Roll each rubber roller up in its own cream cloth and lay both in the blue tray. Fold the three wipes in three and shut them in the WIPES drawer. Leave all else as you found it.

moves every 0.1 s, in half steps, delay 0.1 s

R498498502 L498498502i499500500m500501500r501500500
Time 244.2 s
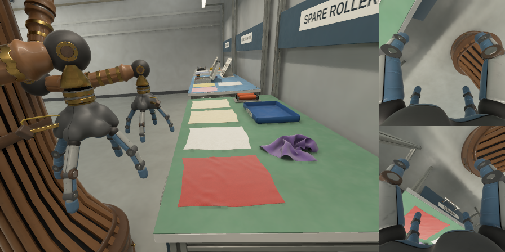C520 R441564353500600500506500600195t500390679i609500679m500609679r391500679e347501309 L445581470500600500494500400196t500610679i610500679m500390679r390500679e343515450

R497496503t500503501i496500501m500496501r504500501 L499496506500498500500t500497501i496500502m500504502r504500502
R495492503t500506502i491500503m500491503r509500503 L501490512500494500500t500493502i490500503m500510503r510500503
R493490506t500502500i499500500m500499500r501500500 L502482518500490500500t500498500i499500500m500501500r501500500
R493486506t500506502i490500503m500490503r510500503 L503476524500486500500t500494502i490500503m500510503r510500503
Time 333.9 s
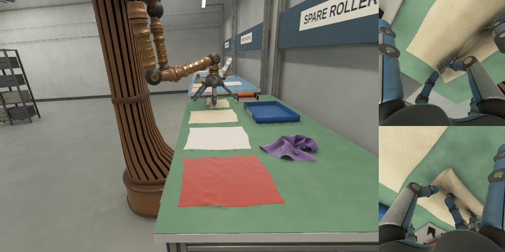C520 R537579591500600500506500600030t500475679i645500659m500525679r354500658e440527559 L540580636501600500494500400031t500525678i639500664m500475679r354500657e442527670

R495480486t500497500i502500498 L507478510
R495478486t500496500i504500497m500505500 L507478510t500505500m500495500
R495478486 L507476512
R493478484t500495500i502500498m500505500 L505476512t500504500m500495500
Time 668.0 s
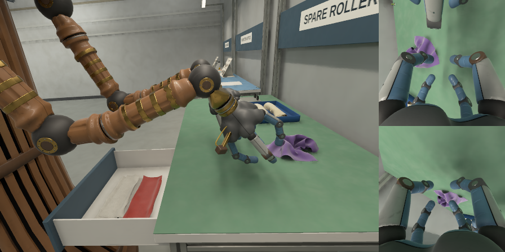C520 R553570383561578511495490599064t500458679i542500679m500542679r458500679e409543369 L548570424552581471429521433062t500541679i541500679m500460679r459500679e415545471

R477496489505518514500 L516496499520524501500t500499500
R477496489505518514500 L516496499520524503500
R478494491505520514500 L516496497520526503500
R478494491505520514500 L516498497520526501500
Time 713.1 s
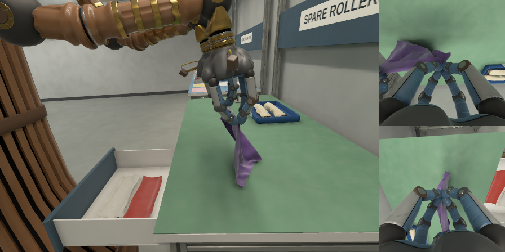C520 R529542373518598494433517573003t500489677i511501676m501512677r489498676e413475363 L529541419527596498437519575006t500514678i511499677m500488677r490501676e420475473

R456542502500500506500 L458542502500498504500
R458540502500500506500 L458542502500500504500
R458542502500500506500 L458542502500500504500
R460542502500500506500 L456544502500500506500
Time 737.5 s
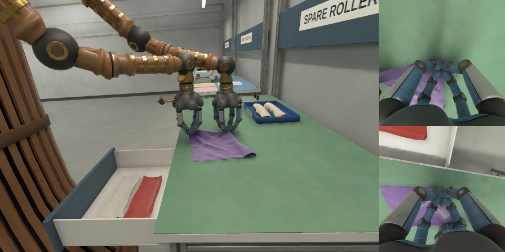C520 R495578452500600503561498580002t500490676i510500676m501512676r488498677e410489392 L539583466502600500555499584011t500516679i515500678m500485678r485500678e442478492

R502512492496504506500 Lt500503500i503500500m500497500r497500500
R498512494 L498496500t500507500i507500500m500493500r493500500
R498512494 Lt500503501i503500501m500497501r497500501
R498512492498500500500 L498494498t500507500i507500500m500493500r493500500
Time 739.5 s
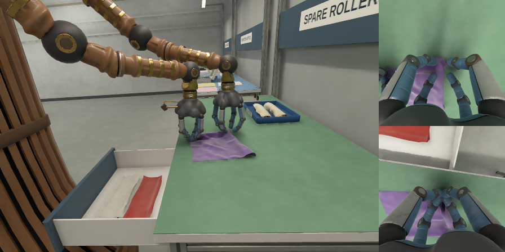C520 R495586449495600499562504578002t500490676i511500676m501512676r488499677e415485394 L539582465500600500555500584043t500532679i531500679m500469679r468500679e444477492

Rt500503498i494500497m499493496r507501496 L500482498500498500500
Rt500496501i502500501m499501500r499502500 L498482498500496500500t500501500i501500500m500499500
Rt500493502i507500502m498506502r494502502 L498484500500496500500
R496496498t500493502i508500503m498507502r493502502 L498486500500496500500
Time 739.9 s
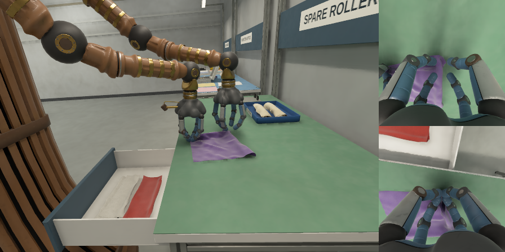C520 R495586449495600500562504578005t500487677i511500676m501513677r487499677e415485394 L540579465500600500553500585044t500532679i532500679m500468679r468500679e443477492

Rt500492502i509500502m499510502r490501502 L498484500
Rt500496501i505500501m500506501r495500501 L498486500502496500500
R498498498t500494500i506500500m500506500r494500500 L498486500
R498496498t500498500i503500500m500502500r498500500 L498486498500496500500i501500500m500499500r499500500
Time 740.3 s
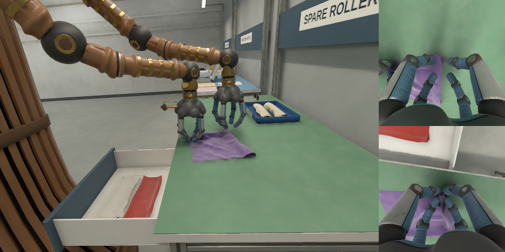C520 R495586449495600500562504578022t500479679i520500679m500521679r479500679e415485394 L540577465500600500551500586045t500532679i532500679m500468679r468500679e443477493

Rt500494500i506500500m500505500r494500500 L496488500500492500500
R498496498t500497500i503500500m500503500r497500500 L496490500500488500500t500501500
R498494498500498500500t500494500i506500500m500506500r494500500 L496490500500480500500m500499500
R498492498500496500500t500498500i503500500m500503500r497500500 L496488500500472500500t500502500i501500500m500498500r498500500
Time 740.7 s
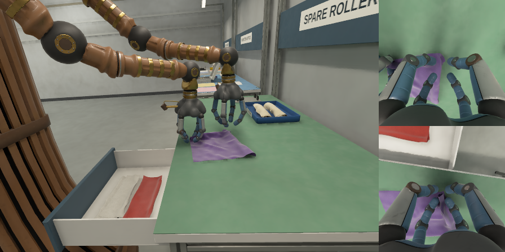C520 R495585449495600500562504578032t500474679i525500678m500525678r474500679e415485394 L540575466500600500544500590046t500533679i533500679m500467679r467500679e442478494

R498488496500494500500t500496500i505500500m500504500r496500500 L494488502500470500500
R498484496500492500500m500503500r497500500 L494490504500470500500i502500500
R500478496500492500500t500497500i503500500m500503500r497500500 L492490504500470500500
R500474494500492500500t500497500i503500500m500503500r497500500 L492490504500470500500t500501500m500499500r499500500
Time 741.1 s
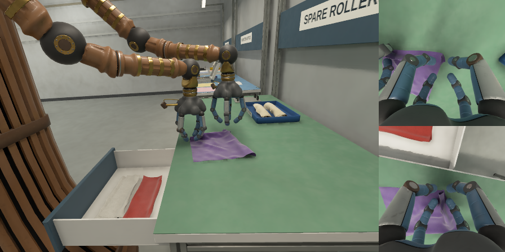C520 R495583449495600499558504581040t500470679i530500678m500530678r470500678e414486394 L539573467500600500522500598050t500535679i534500679m500465679r465500679e441479494

R500472494500492500500t500498500 L490490505500470500500
R500472494500492500500t500498500i503500500m500503500r498500500 L490490505500470500500t500502500i501500500m500498500r499500500
R500474492500492500500 L490490507500470500500t500501500
R501478490500490500500t500498500i502500500r498500500 L490490507502470500500t500501500i502500500r498500500
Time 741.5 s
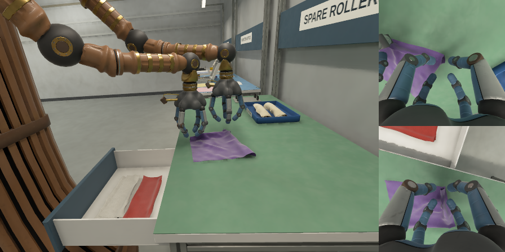C520 R496577448495600499553504585046t500467679i533500678m500533678r468500678e413487392 L538571468500600500498500600052t500536679i535500679m500464679r465500679e438481495

R501482490500488500500 L490490507502470500500t500501500e500498504
R501486490500484500500t500498500i502500500m500502500r497500500 L488492507500470500500m500499500
R503488486500480500500 L488492507500470500500t500501500
R507488482500480500500t500498500i502500500m500502500 L488492507500470502500t500501500i501500500m500498500r499499500
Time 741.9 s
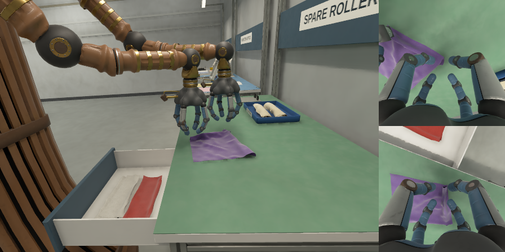C520 R497574446495600498543504590049t500465679i535500678m500534678r465500678e413488391 L536569470500600500475500597054t500537679i537500679m500463679r463501679e436483496

R507488478500480500500 L488492507500470500500t500501500
R507490474500480500500t500498500i502500500m500502500r498500500 L488492505500470500500t500502500i502500500r498500500
R508490470500478500500 L488492505500470500500t500501500
R510488467500478500500t500498500i502500500m500503500r498500500 L488492505500470500500t500501500m500499500
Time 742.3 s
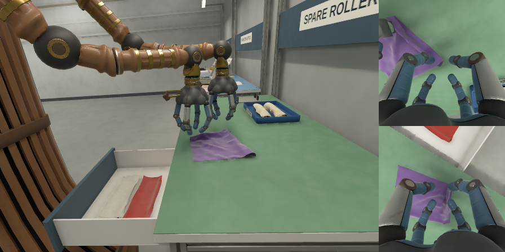C520 R499572441495600498529504596053t500463679i536500678m500536678r464500679e413489389 L534568472500600500453500588058t500539679i538500679m500462679r462500679e433485495

R512490465500480500500 L486494505500470500500t500501500r499500500
R512492465500480500500t500498500i502500500r498500500 L488496505502470500500i501500500m500498500r499500500
R512492463500480500500 L488496503502470500500t500501500
R512492463500480500500t500498500i502500500m500502500r498500500 L488496501500470500500t500501500i502500500r499500500
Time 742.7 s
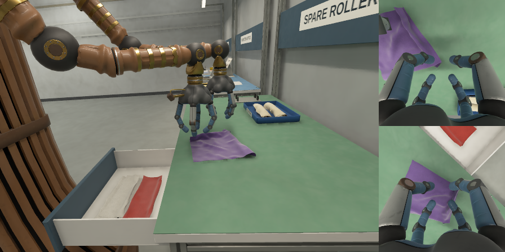C520 R502570434495600497513503599058t500461679i538500678m500539678r462500679e414490385 L532567473500600500434500575060t500540679i539500679m500460679r460500679e430487495

R512492463500480498500 L490496501500470500500t500501500r499500500
R512492465500478498500t500498500i502500500m500502500r498500500 L490498499500470500500t500502500i502500500m500499500r498500500
R512494463500478500500t500499500 L488498499500470500500
R512494465500480500500t500498500i502500500m500502500r498500500 L488498499502470500500m500498500
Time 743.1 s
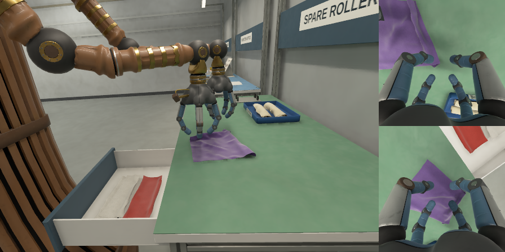C520 R505569426497600497496503600062t500459679i540500678m500540678r460500679e414491381 L530567473500600500418500558063t500541679i541500679m500459679r459500679e427489493

R512496467500480500500t500499500 L490498499502468500500
R512496469500480500500t500498500i502500500m500502500r498500500 L490498499502468500500t500501500i501500500r499500500
R511498471500480500500t500499500 L488498499502470500500
R509498476500480500500t500499500i502500500m500502500r498500500 L488498497502468498500t500502500i502500500m500499500r498500500
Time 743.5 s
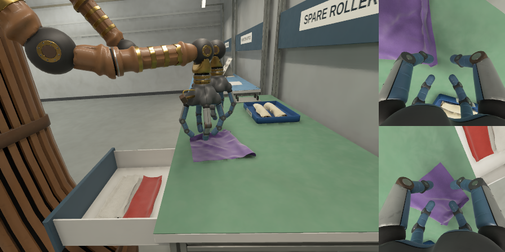C520 R509568420497600496481503598065t500457679i542500679m500542678r458500679e416491378 L528567473500600501407500536065t500542679i542500679m500458679r458500679e425491491

R509498476500482498500t500499500 L490498499502468498500t500501500
R511498477500484498500 L490498497500470500500t500501500m500498500
R509498478498484500500t500499500i501500500r499500500 L490498497500468500500r499500500
R511498477500484500500t500499500i501500500m500501500r499500500 L488500497502468500500t500501500i501500500r499500500
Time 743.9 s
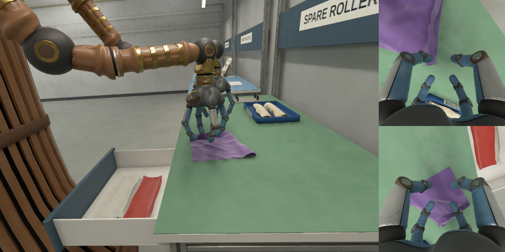C520 R511568415498600496467503594068t500456679i544500679m500544679r456500679e417491376 L526567473501600501401500513068t500544679i544500679m500456679r456500679e422493489

R511500479500482500500t500499500r499500500 L488500497502468500500t500501500r499500500e498502498
R509500480500482500500t500498500i502500500m500502500r498500500 L490500495502468498500t500502500i502500500m500499500r498500500
R509498480500484498500t500499500i501500500r499500500 L490500495502470498500r499500500
R509498480500484498500t500499500i502500500r498500500 L488498495502470500500m500498500r498500500
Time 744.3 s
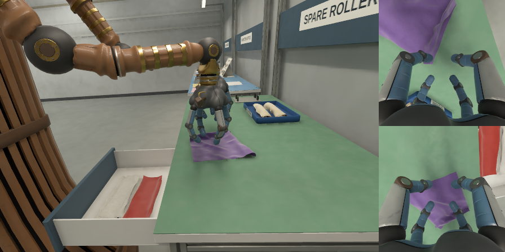C520 R514568411498600495455503589071t500455679i545500679m500545679r455500679e418491374 L524568473501600503401501488070t500545679i545500679m500455679r455500679e420494488

R509498482500484500500i501500500r499500500 L488498495502468500500r499500500
R511500481500484500500t500499500i501500500m500501500r499500500 L488500495500468500500t500501500i501500500r499500500
R511500481500484498500i501500500r499500500 L488502495500468498500r499500500
R509500482500484500500t500498500m500502500 L490502493502468498500t500502500i502500500m500499500
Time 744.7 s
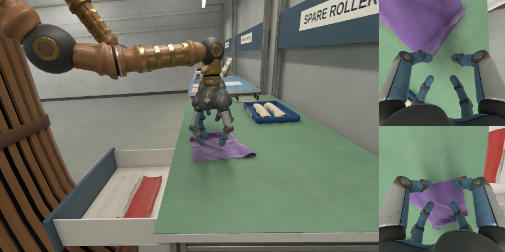C520 R517569407499600495444503583072t500454679i546500679m500546679r454500679e420490372 L522568472500600503407501464073t500546679i546500679m500454679r454500679e418496486

R507500482500484500500i501500500m500501500r499500500 L490502493502470500500t500501500r499500500
R509500484502482500500i502500500m500501500r498500500e510492501 L488502495502470500500t500501500m500498500r499500500
R509502484502482500500t500499500m500501500r499500500 L488502493502468498500r499500500
R509502486500484498500t500499500r498500500 L488502493502468498500t500501500i501500500r498500500
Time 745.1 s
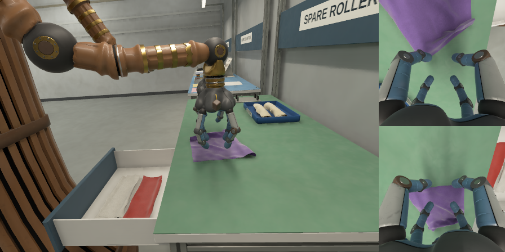C520 R519569403499600496433502575075t500452679i548500679m500547679r452500679e421490371 L520569471500600505418503443076t500547679i547500679m500452679r453500679e417497484

R509504486500484498500m500501500r499500500 L488502493502468500500t500501500
R507504486500484500500 L490502493500472500500
L494502492500482500500
R500498496500498498500
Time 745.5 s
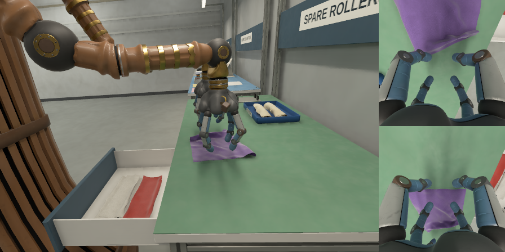C520 R521570401500600496425503566077t500452679i548500679m500548679r451500679e423489370 L518570470499600505433503426077t500548679i548500679m500452679r451500679e415498481

hold
hold
R496502498500500500500 L492502498500496498500
R498508498 L488506497500492498500
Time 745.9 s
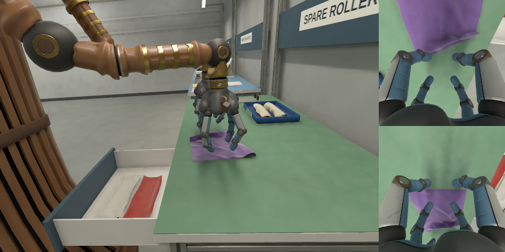C520 R522570401501600495425503566077t500451679i548500679m500548679r451500679e422489370 L518570469499600505434503425077t500548679i548500679m500452679r451500679e415498481

R498512500 L484512495500486500500
R498516500 L482516495500482500500
R496518500 L480518495500478500500
R498518500 L480518493502476500500
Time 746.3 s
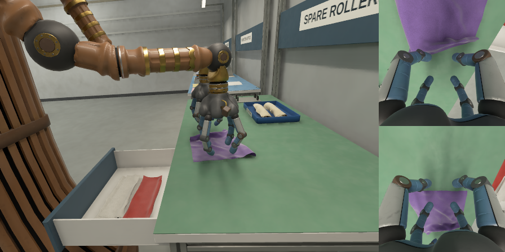C520 R521574401500600495425503566077t500451679i548500679m500548679r451500679e423489370 L515573469499600505444503418077t500548679i548500679m500452679r451500679e412499480

R498518500 L480518493502476500500
R496516500 L482518493500476500500
R498516500498500500500 L486516495500476498500
R498514498 L488516495500478498500
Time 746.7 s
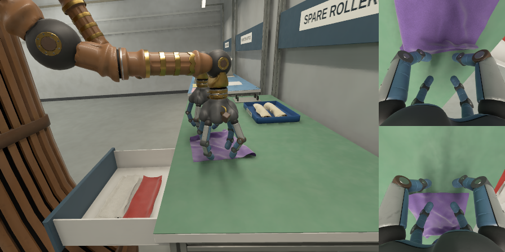C520 R521578401500600495425503566077t500452679i548500679m500548679r451500679e424488370 L511578467498600505460504408077t500548679i548500679m500452679r451500679e409501478

R498512498 L492514494500480500500
R496514498 L494512494500482500500
R498512498 L496512494
R498510498 L498512494500496500500
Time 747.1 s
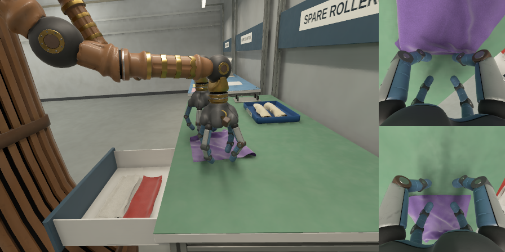C520 R521582401500600494425504566077t500452679i548500679m500548679r451500679e425487371 L510581467498600504474504404077t500548679i548500679m500452679r451500679e408501477

R498510498 L500510496
R496510498 L500508496
R498508498 L498508496
R498506498 L500506496
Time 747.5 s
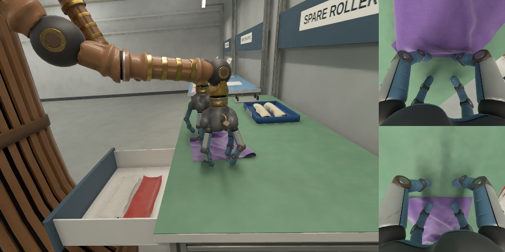C520 R521584401500600494425504566077t500452679i548500679m500548679r451500679e426487371 L510584466497600504475504403077t500548679i548500679m500452679r451500679e408501477

R498504498 L500504498
L500502498
R498498498
hold
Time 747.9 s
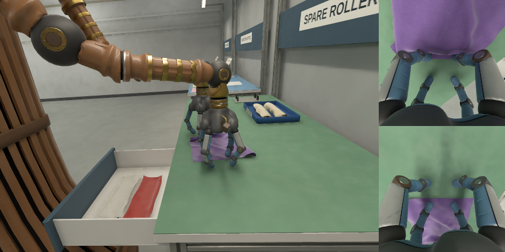C520 R522585401500600494425504566077t500452679i548500679m500548679r451500679e426486371 L511585466497600504475504403077t500548679i548500679m500452679r451500679e409501477

hold
R498500498
R498502498 L498500498
R498502498 L498502498
L498504498i501500500
R496504498
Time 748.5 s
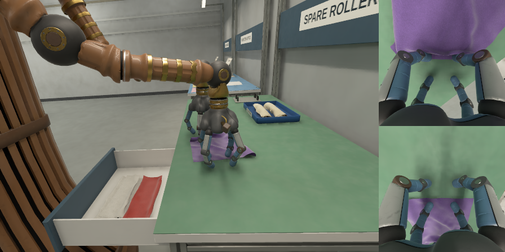C520 R522586401500600495425504566077t500451679i548500679m500548679r452500679e426486371 L511585466498600504475504403077t500548679i548500679m500452679r451500679e409501477

Lt500501500
hold
Rm499501501 Li502500500
Rr499500501 L498502498502500500500
hold
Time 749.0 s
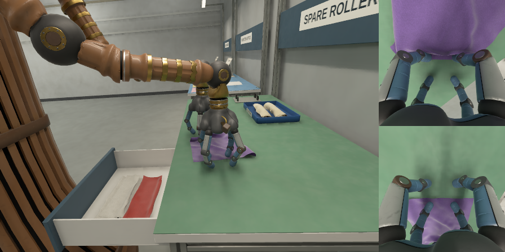C520 R522586401500600495425503566077t500451679i548500679m500548678r452500678e426486371 L511586465498600504474503403077t500548678i548500678m500452679r451500679e409501477

hold
Rr498500501 L500502500502502500500
L500502504502506500500t500502501i502501501
Rm499502501 L502502506502508500500
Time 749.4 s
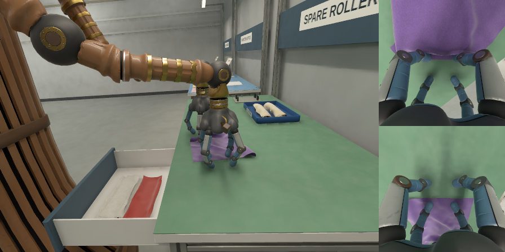C520 R522586401500600495425503566077t500451679i548500679m500548679r452500679e427486371 L511586466498600504473504404078t500549678i548500678m500452679r451500679e409501477

L504502508502510500500
L505502510502514500500
L507502512502516500500t500498500
L507502514502516500500t500496500
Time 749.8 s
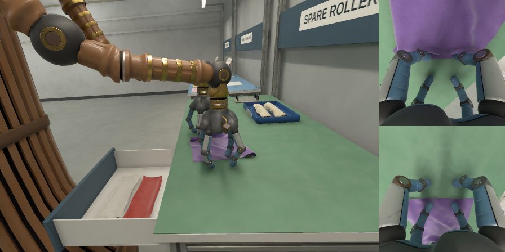C520 R522586401500600495425503566077t500451679i548500679m500549679r452500679e426486371 L512585467498600504465503407082t500553680i549501679m500452679r451500679e410500477

Rr498500500 L507502514502516500500t500495499
Rm499502501 L507502512502518500500t500495499i501499500
L509502512502518498500t500495499
Rr497499501 L509500512502516498500
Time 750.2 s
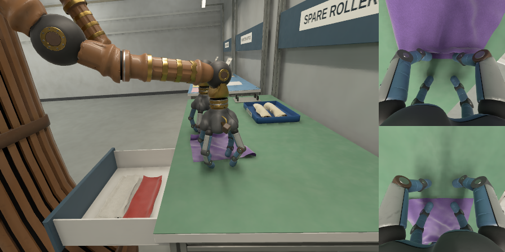C520 R522586401500600495425503566077t500451679i548500679m500549679r451500679e426486371 L514585470499600504453503412078t500549679i549502679m500452679r451500679e412499479

L509500512502516500500i502497501
Rm499502501 L509502510502516500500
L507502510502514500500
L505502510502512500500
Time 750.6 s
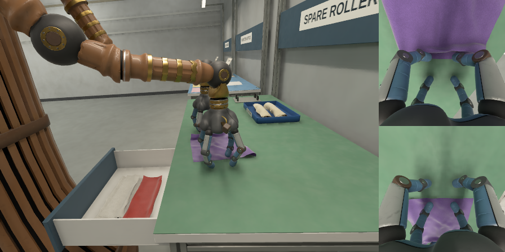C520 R521586401500600495425503566077t500451679i548500679m500548679r451500679e427486371 L516585471499600504444503417077t500548679i548501679m500452679r451500679e413499480

L504500508502510500500
L502500506502506500500i502496501
Lt500500499
Li501496500
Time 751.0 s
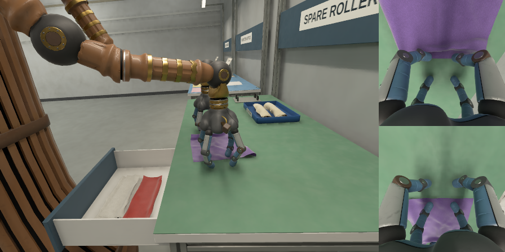C520 R521586401500600495425503566077t500451679i548500679m500548679r451500679e427486371 L517585473500600504438503422076t500547679i549501679m500452679r451500679e414498481

L500502500502500500500t500501500
Lt500502501
Rm499503501 L498500500
Li502497501
hold
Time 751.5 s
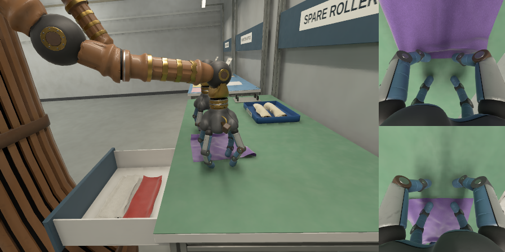C520 R522586401500600495425503566077t500451679i548500679m500548679r451500679e427486371 L517585473500600505437503422077t500548679i549498679m500452679r451500679e415498481

Li501499501
Rr497500501 Lt500502501
Li501500501
Lt500502500
L498502502t500502500
L496502502i501500500
L496502504
Rm499503501 L496500502i501500500
